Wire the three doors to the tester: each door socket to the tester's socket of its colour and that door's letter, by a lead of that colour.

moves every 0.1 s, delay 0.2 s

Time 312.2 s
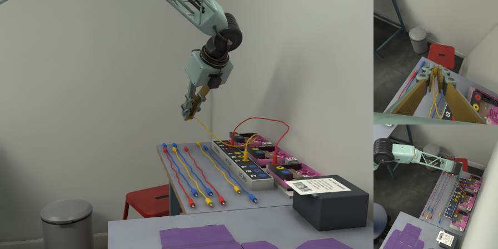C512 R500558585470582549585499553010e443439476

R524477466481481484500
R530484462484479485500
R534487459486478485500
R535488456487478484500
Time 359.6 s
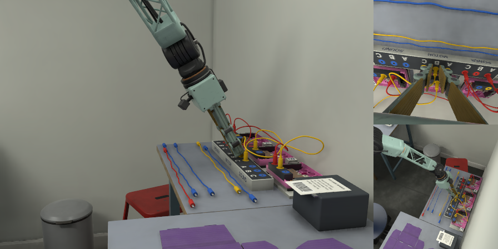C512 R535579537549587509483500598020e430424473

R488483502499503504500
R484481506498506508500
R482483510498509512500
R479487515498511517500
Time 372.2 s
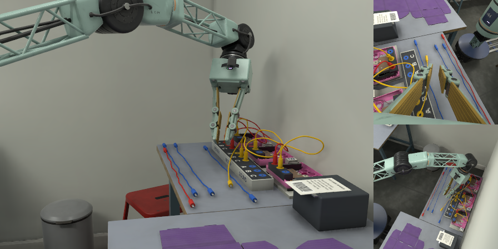C512 R524567520483576438403499525021e452481495

R505522470484480499500
R503516480489486498500
R502509489494492498500
R501504496498496499500
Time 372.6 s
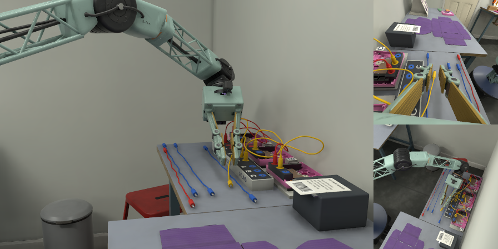C512 R526577504504555417400499494021e447479499

hold
hold
hold
hold
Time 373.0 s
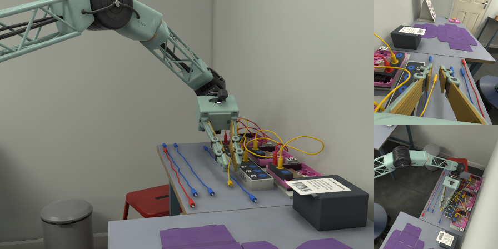C512 R527579502512550414401500486021e445478500

R499507500
R498513500499501500500
R497519499
R498519500499501500500
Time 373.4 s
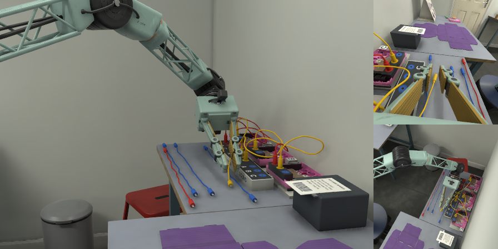C512 R527579502512551415401500486021e445478500

R499515500
R500511500
R499504499
R500502500
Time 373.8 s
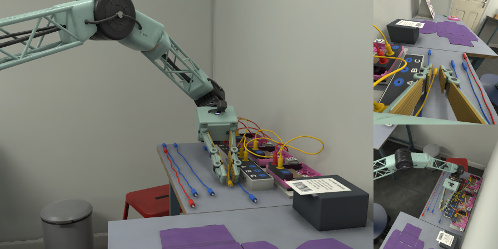C512 R526587502510549414401500488021e447484502

hold
R500501500501500500479
hold
hold
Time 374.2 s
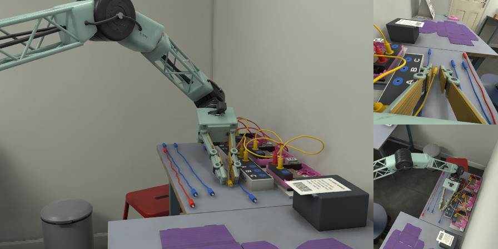C512 R526588501511549414401500488021e447485502

hold
hold
hold
hold
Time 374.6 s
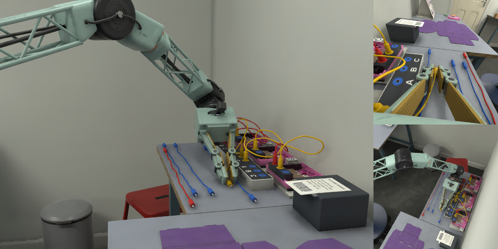C512 R526588501511550414401500488010e447484502

hold
R500496501
R500490501
R498479501504502501500
R496470500509505501500
R493461498515509501500
R491456496520512502500
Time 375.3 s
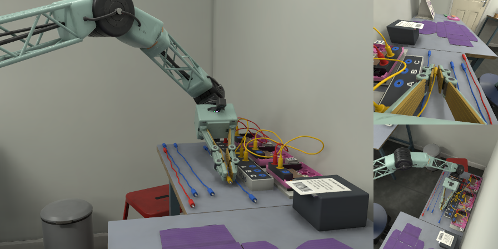C512 R525584502510551414401500488010e446480501

R489454494523513502500
R488456494524514501500
R488458494524515500500
R489461498526517498500
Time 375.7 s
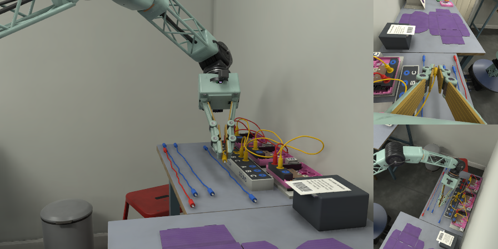C512 R522567501500570428400501501010e444456489

R491466503528520497500
R495476511528523495500
R501488519526524493500
R504499526523526491500
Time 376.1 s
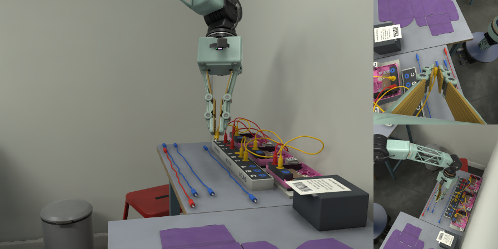C512 R517552500491589456403502523010e439430470

R506504529522527489500
R506507532521527487500
R507506533520526485500
R507507535518526483500
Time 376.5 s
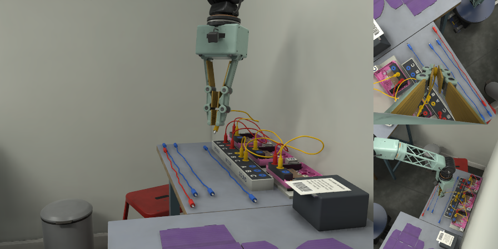C512 R518550509494599488418501557010e435417458

R508508534515526482500
R509508534512523483500
R511507532509519485500
R513507531507516486500
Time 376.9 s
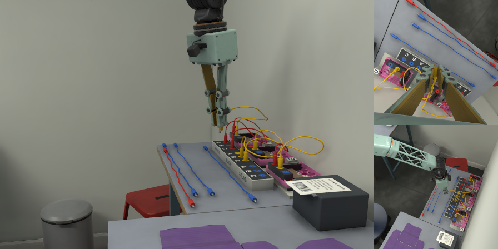C512 R521553521512599508441500580010e427409455

R515512530505515487500
R517516530504514488500
R518519529503512489500
R516524525502510491500
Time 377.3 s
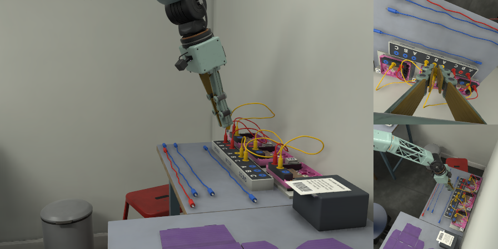C512 R527557536535593513467500594010e423410462

R513527519502507492500
R508525510502504495500
R503518503
hold
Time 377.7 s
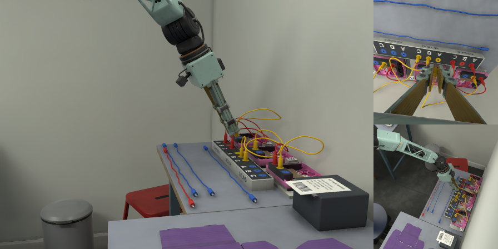C512 R533566546547588509481501598010e425420473

R500503500
hold
hold
hold
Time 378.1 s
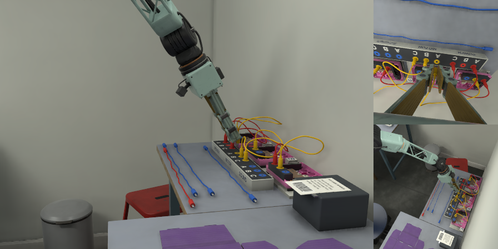C512 R534570546549587509482500598010e427422475

hold
hold
R500504500
R500509501
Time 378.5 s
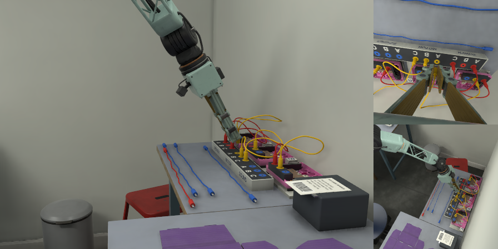C512 R534570546549587509482500598010e427422475

R500513501499500499500
R500514501
R500513501
R500511501
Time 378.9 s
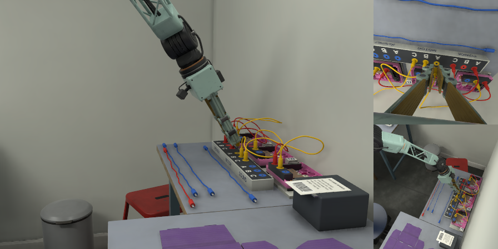C512 R534573547549587509482500598010e428424476

R499509500
R499510500
R500511500
R500511500
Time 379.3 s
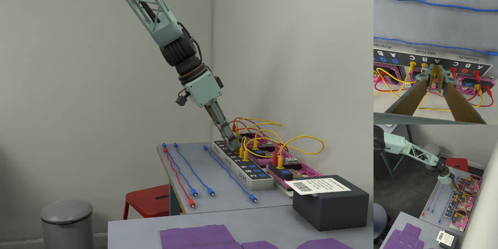C512 R534577547550586509482501598010e428426478

hold
hold
R500502499
R500499499
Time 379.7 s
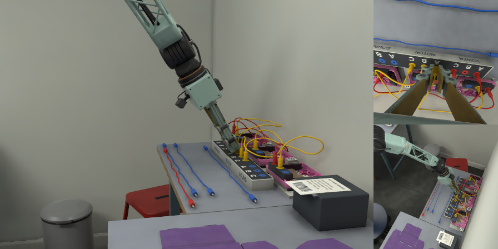C512 R534579547551586509482501598010e429427479

R500498499
hold
hold
R500498500500500500514
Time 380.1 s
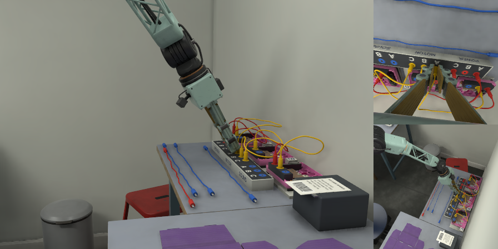C512 R534579547549587509482500598010e429427478

R500498500500500500510
hold
hold
hold
